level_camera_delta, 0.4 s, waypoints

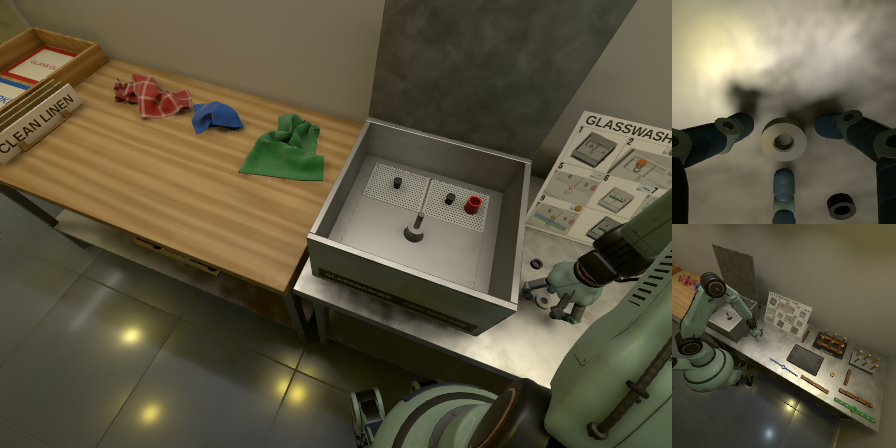R 489 722 245, 0 100 0, -26 0 97, 53, tips 0 -35 146, 30 18 146, -29 17 146. Base. Head -8 58. Camera 736, 0 85 53, 100 0 0

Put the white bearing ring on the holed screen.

R500502500500500501480t500511500i491495501m509495501 B500500500
